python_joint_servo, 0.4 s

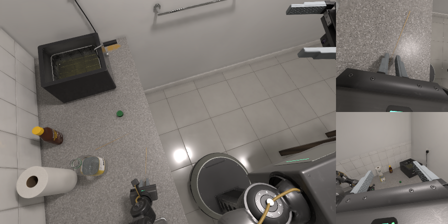R joints 106 17 -45 124 -61 -21 -48, 406 92 646, 36 93 -8, 93 -35 4, 110. L joints 69 113 -124 122 -8 -10 -108, 234 566 36, 49 -7 -87, -14 -99 0, 18. Torso joints 862. Camera 218 468 915, 34 -14 -93, -33 -94 2
right.servo_j([1.846, 0.289, -0.781, 2.157, -1.068, -0.359, -0.831])
right.gripper.move(0.110)
left.servo_j([1.200, 1.967, -2.172, 2.128, -0.131, -0.182, -1.880])
left.gripper.move(0.018)
torso.move(0.862)

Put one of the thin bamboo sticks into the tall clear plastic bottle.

right.servo_j([1.847, 0.287, -0.781, 2.153, -1.068, -0.358, -0.834])
left.servo_j([1.231, 1.912, -2.284, 2.079, -0.043, -0.187, -1.902])
torso.move(0.861)
